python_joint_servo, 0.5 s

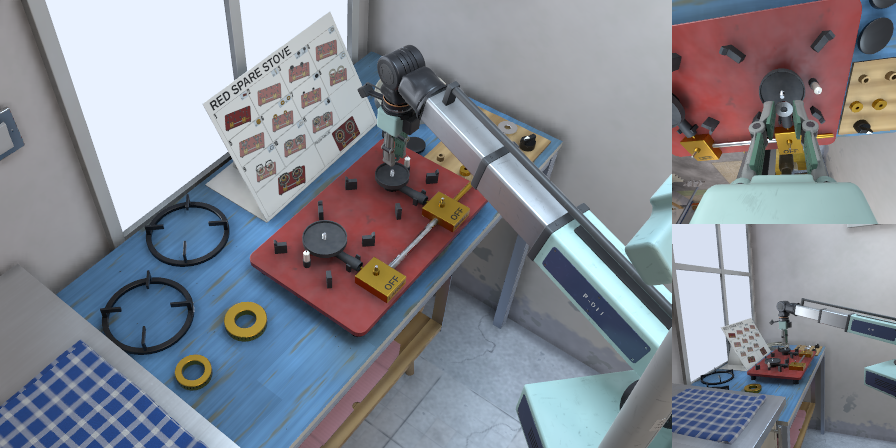R joints -28 101 143 143 0 -101 -10, 699 340 140, 0 0 -100, 62 -79 0, 23. Torso joints 536. Base. Camera -433 630 1241, 65 -9 -75, -14 -99 0
arm.servo_j([-0.483, 1.761, 0.143, 0.143, -0.004, -1.760, -0.181])
arm.gripper.move(0.023)
torso.move(0.536)
base.move(0.000, 0.000, 0.000)

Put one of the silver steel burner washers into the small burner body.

arm.servo_j([-0.486, 1.731, 0.141, 0.141, -0.001, -1.730, -0.178])
arm.gripper.move(0.000)
